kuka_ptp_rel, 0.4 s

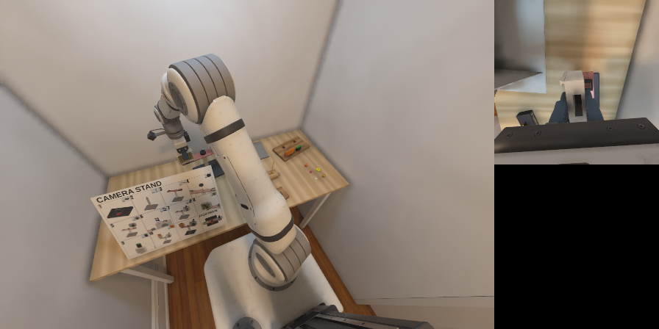R joints -19 33 95 0 52 -79, 596 189 211, 1 1 -100, 99 13 1, 25. Torso joints 507. Base. Camera -5 121 774, 59 -25 -77, -38 -92 0

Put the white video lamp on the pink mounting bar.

PTP_REL {A1 0.00, A2 0.54, A3 0.21, A4 0.00, A5 -0.72, A6 0.00}
GRIP(0.0)
